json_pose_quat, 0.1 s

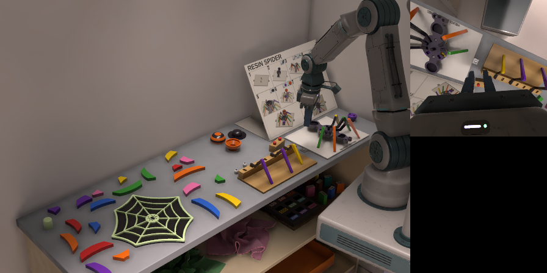R 441 -198 132, 1 0 -100, -30 95 0, 20. Base. Camera -400 1453 1108, 54 -68 -50, -78 -62 0
{"arm": {"position": [0.441, -0.198, 0.132], "rotation": [0.003, -0.153, 0.988, 0.000], "gripper": 0.020}, "base": [0.000, 0.000, 0.000]}

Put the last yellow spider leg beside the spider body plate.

{"arm": {"position": [0.444, -0.151, 0.134], "rotation": [0.000, -0.018, 1.000, 0.003]}}
